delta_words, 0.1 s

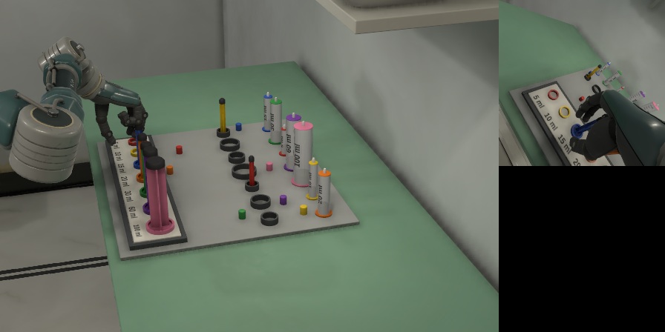R -274 717 1534, 5 100 2, 77 -5 64, 33, tips 15 22 124, 24 70 125, 6 71 125, -10 40 66, -21 40 59. Camera 805, -1 46 89, 100 2 0

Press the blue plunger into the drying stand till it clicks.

R left 4 down 19 near 3 tipnear 1 tipleft 3t500500500i500500500m500500500r500500500l500499501
